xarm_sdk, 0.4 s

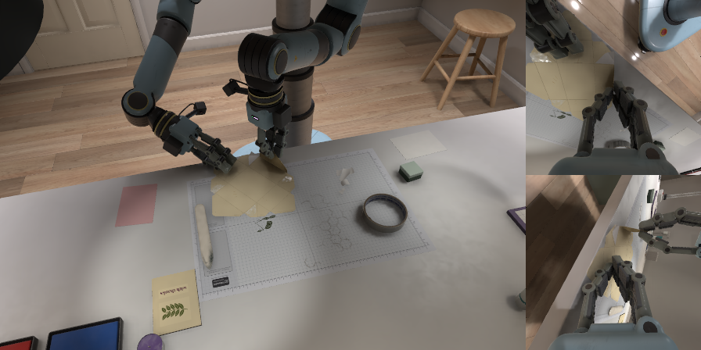R 499 124 14, -14 89 -44, -6 44 90, 0. L 439 199 43, -6 1 -100, -99 15 6, 0. Camera 918 511 580, -56 -39 -73, -54 84 -4
right.set_servo_cartesian([498.6, 124.4, 14.3, 116.3, -0.1, -171.4])
right.set_gripper_position(0)
left.set_servo_cartesian([439.5, 198.9, 43.2, 176.3, 0.1, -98.4])
left.set_gripper_position(0)

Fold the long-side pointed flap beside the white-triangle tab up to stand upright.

right.set_servo_cartesian([498.4, 123.6, 11.8, 116.4, -0.3, -171.4])
right.set_gripper_position(1)
left.set_servo_cartesian([439.6, 198.9, 38.1, 176.4, 0.3, -98.1])
